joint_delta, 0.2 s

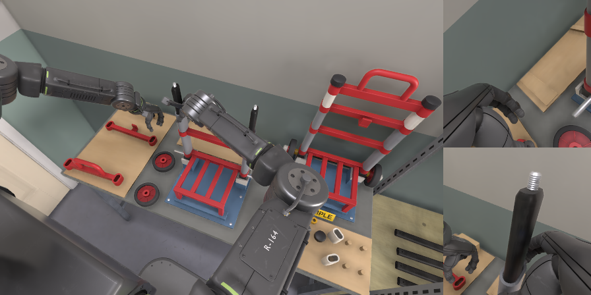R joints 74 15 -86 88 52 -47 76, 551 131 326, -13 49 -86, 96 26 1, 40, tips 14 11 104, 20 62 105, 6 65 105, -9 36 47, -18 35 43. L joints 89 50 -123 90 68 -36 56, 549 272 187, -22 -7 -97, -98 2 21, 31, tips 13 -17 104, 20 -61 106, 6 -61 105, -9 -34 55, -18 -33 50. Torso joints 824. Base. Camera 154 -222 890, 50 26 -83, 46 -89 0

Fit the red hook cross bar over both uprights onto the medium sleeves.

R501501501502500499500514t499495500i500510500m500507500r500499503l500499502 Lt500501500i500500500m500500500r500500500l500500499
